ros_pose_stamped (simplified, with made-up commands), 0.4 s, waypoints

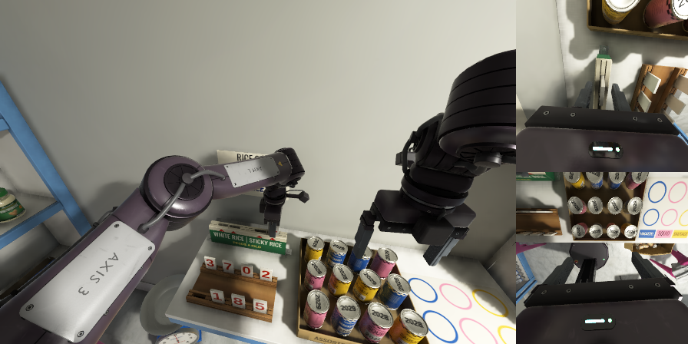R 395 -205 317, 0 0 -100, 0 -100 0, 110. L 621 11 108, 0 -1 -100, -100 10 0, 36. Base. Camera 146 9 623, 85 10 -52, 11 -99 0
right_pose: {position: {x: 0.3945, y: -0.2045, z: 0.3174}, orientation: {x: -1.000, y: 0.000, z: 0.001, w: 0.000}}
right_gripper: {position: 0.1100}
left_pose: {position: {x: 0.6208, y: 0.0113, z: 0.1077}, orientation: {x: 0.673, y: -0.740, z: 0.003, w: 0.005}}
left_gripper: {position: 0.0360}
base: {forward: 0.0000, left: 0.0000, turn_left: 0.000}

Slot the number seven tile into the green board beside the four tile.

right_pose: {position: {x: 0.3947, y: -0.2049, z: 0.3173}, orientation: {x: -1.000, y: 0.000, z: 0.000, w: 0.000}}
left_pose: {position: {x: 0.6049, y: 0.0292, z: 0.1619}, orientation: {x: 0.673, y: -0.739, z: -0.002, w: 0.001}}
base: {forward: -0.0004, left: -0.0001, turn_left: 0.000}
